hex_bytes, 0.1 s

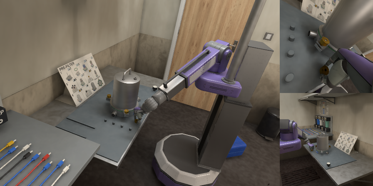R 94 828 1089, 0 100 0, -42 0 91, 7, tips 14 26 122, 16 63 122, 7 32 74, -8 28 67, -17 31 58. Base. Camera 1555, 7 49 87, 99 -14 0

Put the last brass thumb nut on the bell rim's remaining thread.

7B07B8764800800800FFF8008008008008008008008067EE8018057F27FC7FF7F2800800800
